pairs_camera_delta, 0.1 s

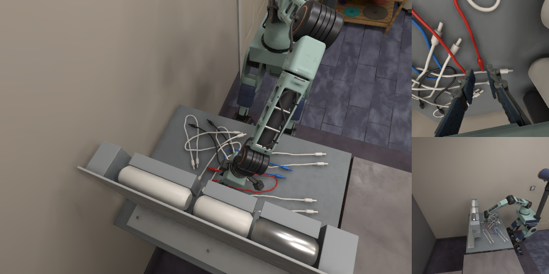R 62 154 912, -23 33 92, -35 85 -39, 26. Base. Camera 948, -14 -47 -87

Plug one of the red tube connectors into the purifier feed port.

position x=+1 y=+1 z=+5 rotation rx=-0.4 ry=-0.5 rz=+0.3 | base forward=+0 left=+0 turn_left=+0.0
